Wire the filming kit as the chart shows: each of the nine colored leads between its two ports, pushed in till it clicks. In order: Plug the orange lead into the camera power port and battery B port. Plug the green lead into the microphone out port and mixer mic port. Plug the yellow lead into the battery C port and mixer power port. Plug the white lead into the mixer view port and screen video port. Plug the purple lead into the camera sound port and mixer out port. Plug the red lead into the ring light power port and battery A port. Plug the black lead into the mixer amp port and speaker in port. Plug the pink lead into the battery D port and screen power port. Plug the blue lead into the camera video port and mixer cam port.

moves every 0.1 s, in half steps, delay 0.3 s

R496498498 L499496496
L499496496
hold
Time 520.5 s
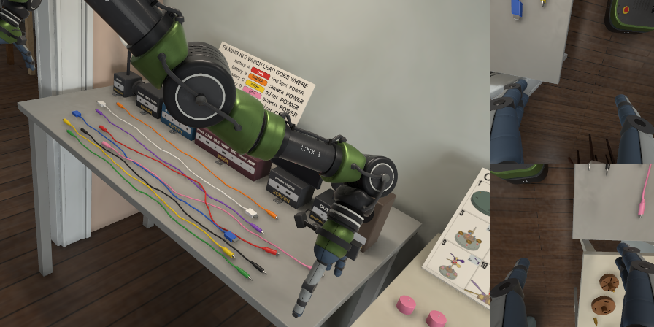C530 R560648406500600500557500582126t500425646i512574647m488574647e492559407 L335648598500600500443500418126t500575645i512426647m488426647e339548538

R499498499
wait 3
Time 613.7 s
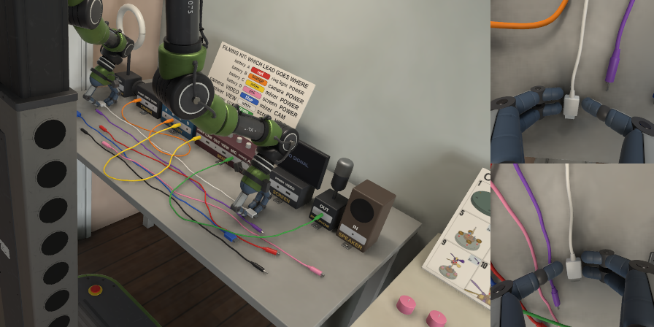C530 R534684503502600502569497572023t500480628i512520630m488520631e482588471 L399684632502600502431503427023t500521628i512481630m488480630e398583571

Rt500499501i500495500m500500499 Lt500502501i500505500m500501500
Rt500500501i500499499m500499499 Li500505500m500499500
Rt500502499i500499498m500497498 Lt500499500i500500499m500502499
Rt500505498i500498498m500496498 Lt500496499i500501498m500503498
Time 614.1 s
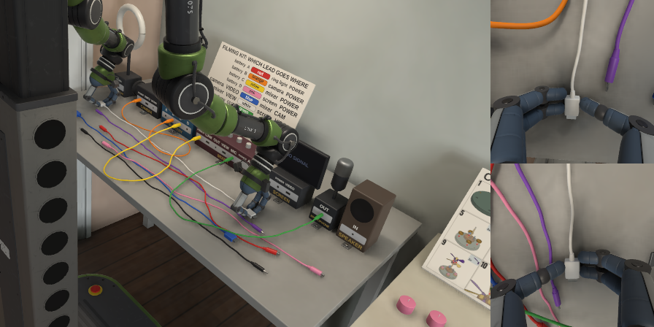C530 R534684503502600502569497572016t500483629i512515631m488516631e482588471 L399684632502600502431503427016t500518628i512486631m488484631e398584571

Lt500494499i500501498m500505498
Rt500504499
hold
hold
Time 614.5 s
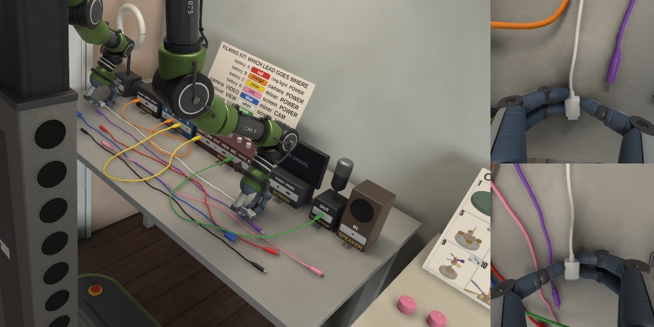C530 R534684503503600502569497572014t500483627i512514630m488515630e482588471 L399684632502600502431503427013t500517627i512488629m488485630e398584571

Li500502499m500505498
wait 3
R501498498 L500498500
R501494498 L500494500
R501488498 L498486499
R500478500t500502500 L500478497
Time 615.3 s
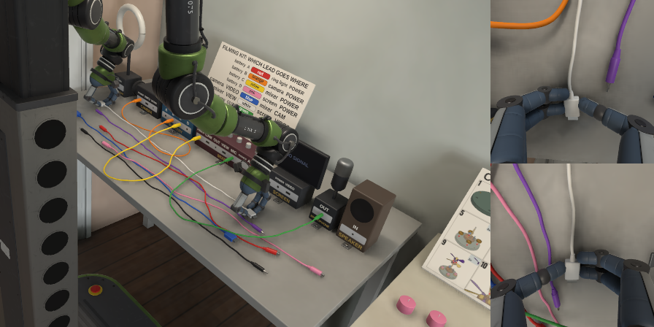C530 R534684503503600502569497572014t500483627i512514630m488515630e482588471 L399684632502600502431503427013t500516628i512488629m488485630e398584571

R498472499m500497499 L498472496
R497470497 L498470496
R498476496 L498474499
hold
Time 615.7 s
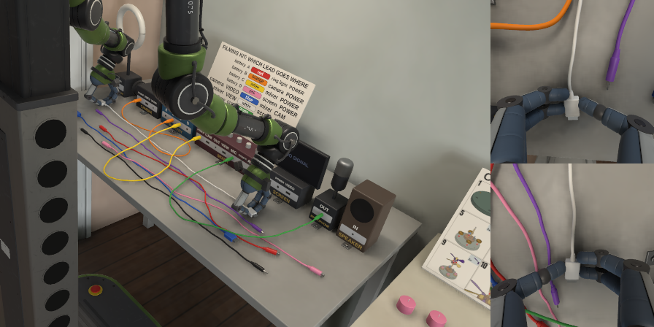C530 R535682503503600502569496572015t500483628i512514630m488515630e481589470 L400681632502600502431503427013t500516628i512488629m488485630e398584568

R501494498
hold
hold
hold
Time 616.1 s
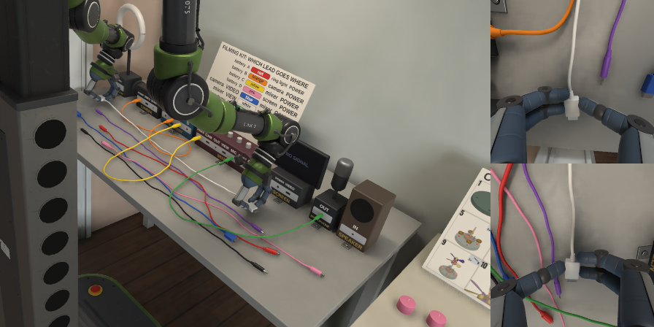C530 R534679503503600502569496572015t500483629i512514630m488515630e479589469 L399678632503600502431503427013t500516628i512488629m488485630e398585567

hold
hold
R498500499
L498500499
hold
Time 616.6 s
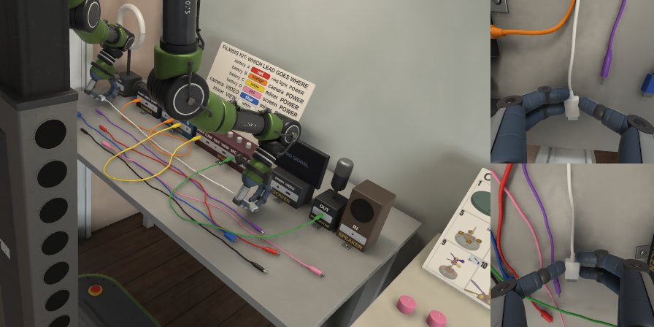C530 R534679503503600502569496572015t500483629i512514630m488515630e479589470 L399678632503600502431503427013t500516628i512488629m488485630e398585567

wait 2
R498498499500490500500t500505497i500497499m500495499 L506492492500510500500t500493496i500505498m500508497
R498494499500480500500t500509495i500495497m500493497 L518482481500520500500t500488493i500508496m500511495
R498486499500470500500i500494498 L542466462500530500500
R501478498500464500500m500492496 L562454445500536500500i500508496m500512494
R501474498500460500500m500491496 L578452432500538500500
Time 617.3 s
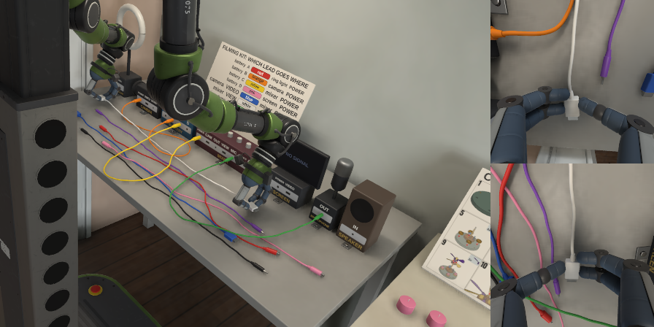C530 R534678503503600502566496575012t500485627i512513629m488515631e479589469 L401678632503600502428503431011t500515628i512489629m488485631e398585565

R504472498498460499500 L584458425498540499500
R503474500498460499500t500507497 L590468421498540499500
R504474501498460499500 L590478421498540499500
R509474502498460499500 L591486420498540499500
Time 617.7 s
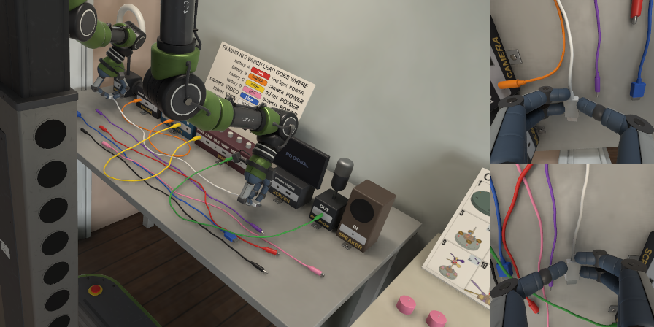C530 R535674503502600503545497589011t500485627i512512629m488515631e477589468 L414669620503600501413503450010t500514627i512489629m488485631e398588553

R513476503498458499500 L591492420498540499500
R515480504498458499500 L591496420500542497500
R519486505498460499500m500490494 L593496421500542497500
R522492505498460499500 L591496420500542494500
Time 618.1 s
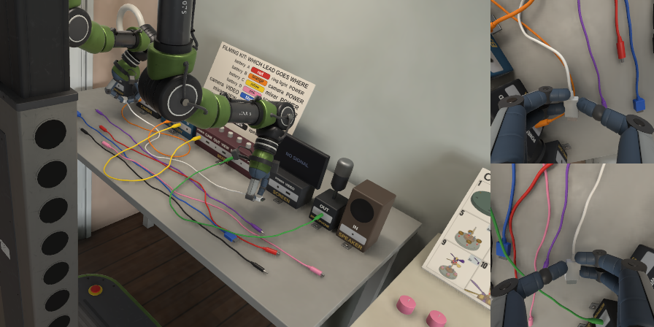C530 R537670504502600502522497597011t500486627i512512629m488515631e476589467 L430667607502600500404502472010t500514627i512489629m488485631e396589545

R523496507498460499500 L591496420500542494500
R523500507498460499500 L592496418500542494500
R524502509498460499500 L594496420498540496500
R524504509498460499500 L594496420498540496500
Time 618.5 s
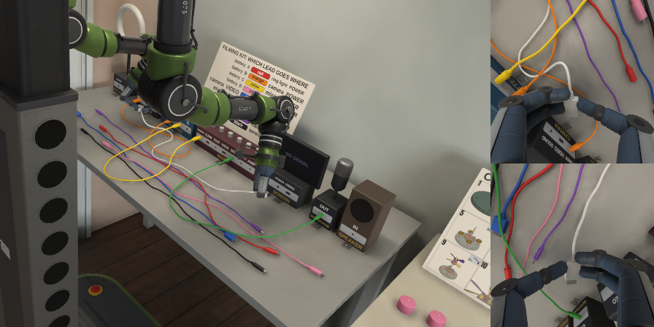C530 R540669505502600502502498600011t500485627i512512629m488515631e476589467 L444667595504600500400504493010t500514627i512489629m488485631e395589542

R524504509498458499500 L593496421497540497500
R522506511500458497500 L593496421498540499500
R521508510501460498500 L593496421497540500500
R518512510500460500500 L591498420497538503500
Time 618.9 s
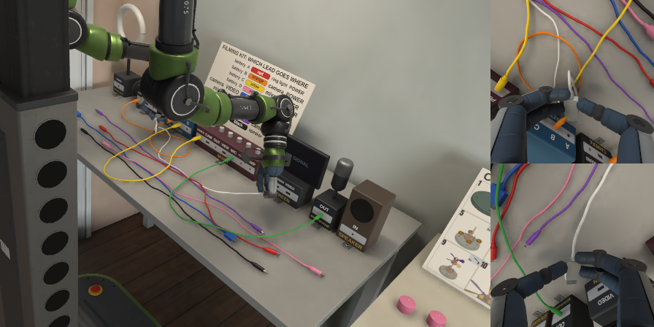C530 R545669507502600502475499597011t500485627i512512629m488515631e477589468 L462666580505600498402505520010t500514627i512489629m488485631e398589543

R518512510498460499500 L593500421497538503500
R518514513498460499500 L593502421497538503500
R517514511500460497500 L593506421499540502500
R517514511500460497500 L594514425498540499500
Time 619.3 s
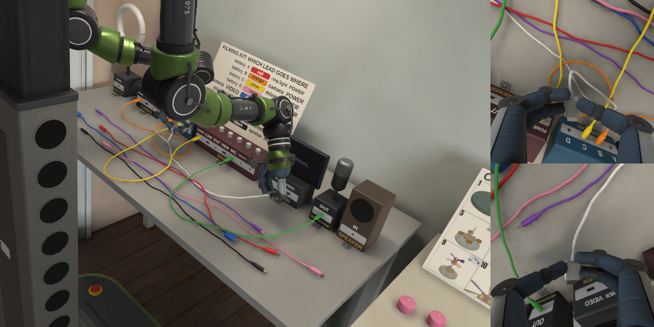C530 R548671509502600502453499588011t500485627i512512629m488515631e478589469 L477666567502600497409504541010t500514627i512489629m488485631e409587544

R514514512500458497500 L595522436498540499500
R515514513498458499500 L586532463498540499500
R514512514498460499500 L576536491498540499500
R514510514500464500500 L557536514498536499500
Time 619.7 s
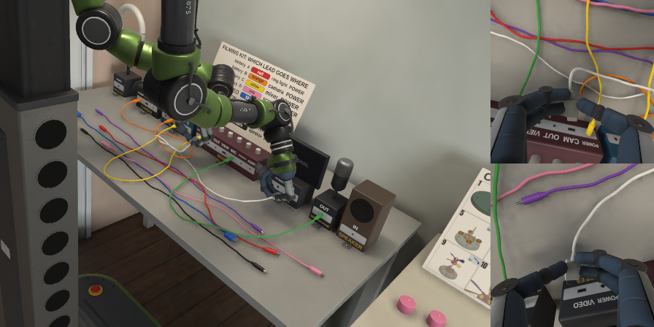C530 R551674511502600502436500576011t500485627i512512629m488515631e478589469 L492668556501600496419503559010t500514627i512489629m488485631e424584542

R512508513501470498500t500506498m500489494 L543530523498532499500
R508504509501480498500 L526520522498520499500
R505502507 L517510517
R503500505 L509504511
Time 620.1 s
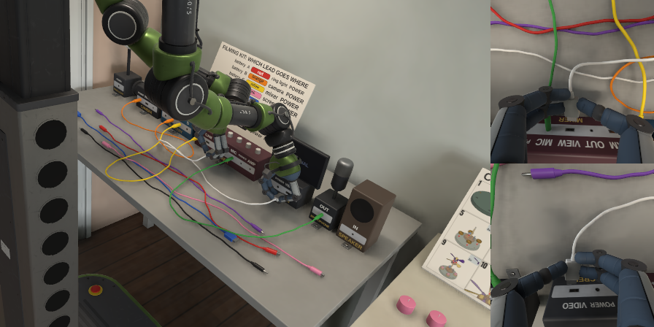C530 R554676513501600501420500561011t500485628i512512630m488515631e478589470 L503675556500600495434504575010t500514627i512489629m488485631e438577542

R503500505t500508496 L506500508
L503500505501500498500
R500498503m500489493
Rt500508495
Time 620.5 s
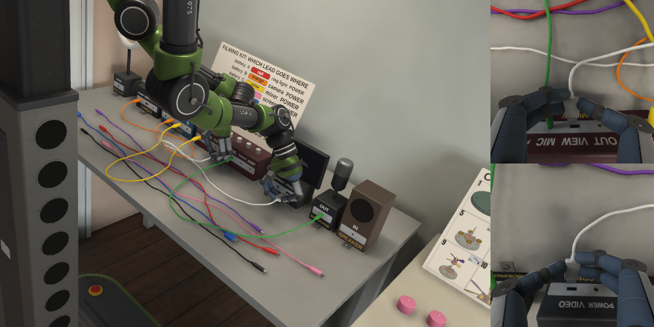C530 R555677514502600502418501557011t500485628i512512629m488515631e479589470 L506676558500600495438504578010t500514627i512489629m488485631e443574543

Rt500509495
hold
Rm500488493
Ri500495498
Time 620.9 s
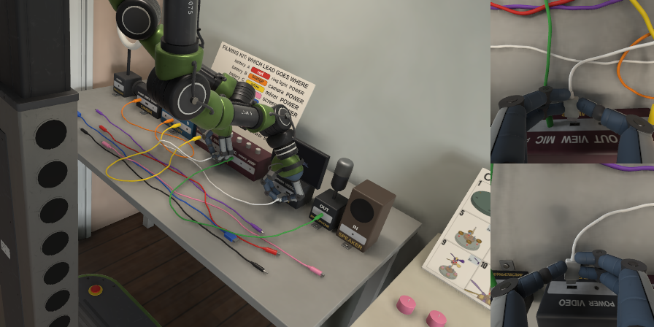C530 R555677514502600502418501557011t500485628i512512630m488515631e479589470 L506676559500600495438504578010t500514627i512489629m488485631e443574543

Rt500509495
Rm500488492
Rt500510495m500487492
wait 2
R497498500 L496498502
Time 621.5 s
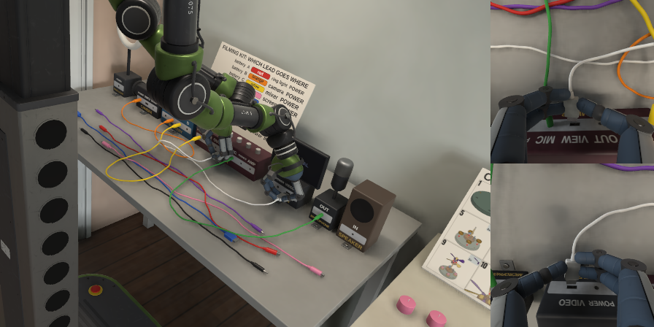C530 R555677514502600502418501557011t500485628i512512630m488515630e479589470 L506676559500600495438504578010t500514627i512489629m488485631e443574543

hold
hold
R497498500500498500500
hold
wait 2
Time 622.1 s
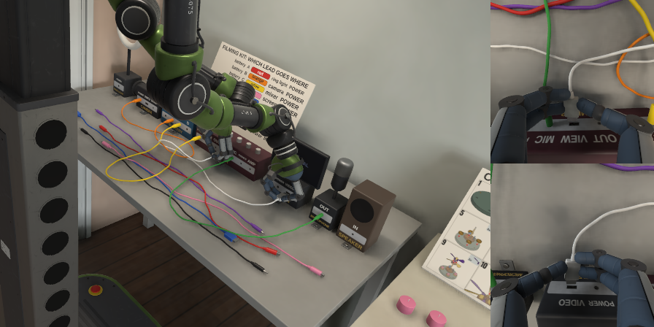C530 R555677515502600502418501557011t500485628i512512630m488515630e479589470 L506676559500600495438504578010t500514627i512489629m488485631e443574543

L499500502491498498500
R499498502499500502500 L499502504484498497500
R500498506495498506500 L500502506478496495500
R505496509491494511500 L501502508478496495500
R507498511491494511500 L504500508484498494500
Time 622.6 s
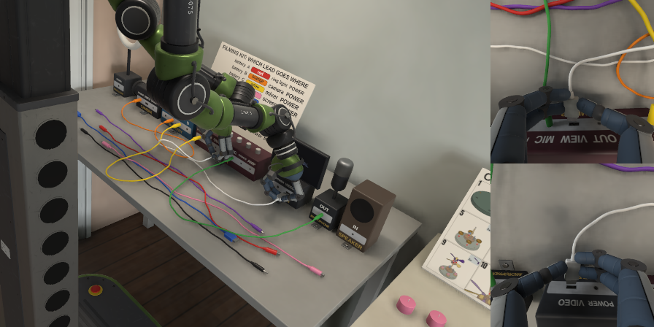C530 R555677515502600502417500556011t500485628i512512630m488515630e479589470 L506676559501600493437506578010t500514627i512489629m488485631e443575544

R508498512 L505500509
R508498509 L507498511
R509496511 L507498511
R508496509 L508498512
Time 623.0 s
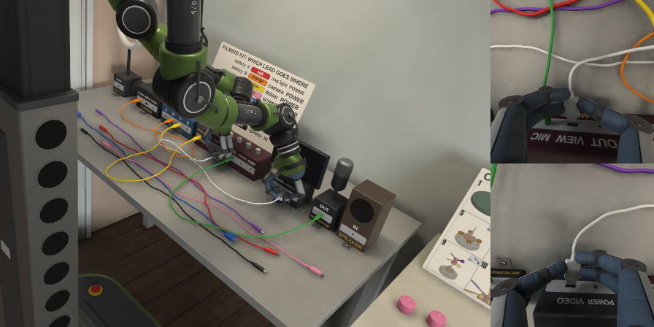C530 R556677516497600498416499554011t500485628i512512630m488515630e483588474 L507677560504598482436517575010t500514627i512489629m488485631e442575547

R510496513 L510498513
R514494517 L511498515
R517494520 L514496517500498500500
R519494524 L516496518
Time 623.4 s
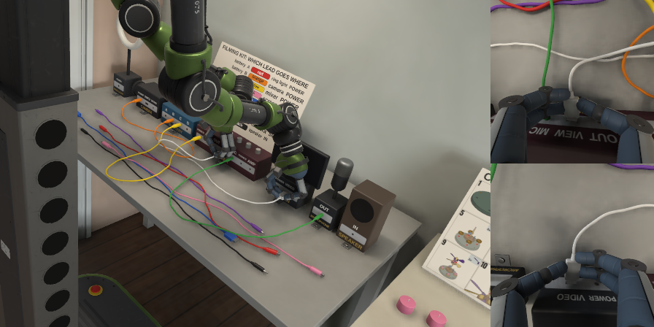C530 R557677517496600497416498554011t500486628i512512630m488515630e485588475 L508677561504598481437517576010t500514627i512489629m488484631e445573548

R521492525t500510494i500491495m500489495 L517496520
R521492525 L519496518
R518492523 L517494517
R518490523 L513494513
